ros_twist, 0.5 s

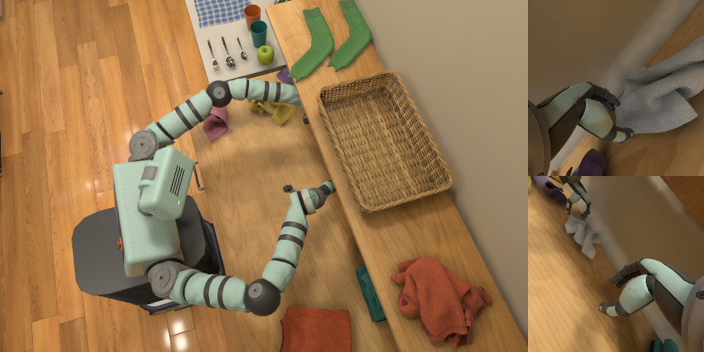R 675 -85 932, 13 5 -99, 92 37 14, 40, tips 13 13 104, 17 66 105, 4 66 105. L 826 233 846, 16 -2 -99, -98 13 -16, 45, tips 12 -10 104, 18 -68 105, 3 -68 105. Base. Camera 399 -444 2130, 8 37 -93, 96 -28 -4

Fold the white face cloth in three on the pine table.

right_twist: {linear: {x: 0.000, y: -0.001, z: 0.000}, angular: {x: 0.00, y: 0.00, z: 0.00}}
right_gripper: {position: 0.040}
right_thumb: {thumb_x: 0.000, thumb_y: 0.000, thumb_z: 0.000}
right_index: {index_x: 0.000, index_y: 0.000, index_z: 0.000}
right_middle: {middle_x: 0.000, middle_y: 0.000, middle_z: 0.000}
left_twist: {linear: {x: 0.006, y: -0.020, z: -0.023}, angular: {x: 0.02, y: 0.21, z: 0.18}}
left_gripper: {position: 0.045}
left_thumb: {thumb_x: 0.000, thumb_y: 0.000, thumb_z: 0.000}
left_index: {index_x: 0.000, index_y: 0.000, index_z: 0.000}
left_middle: {middle_x: 0.000, middle_y: 0.000, middle_z: 0.000}
cmd_vel: {linear: {x: 0.000, y: 0.000}, angular: {z: 0.000}}
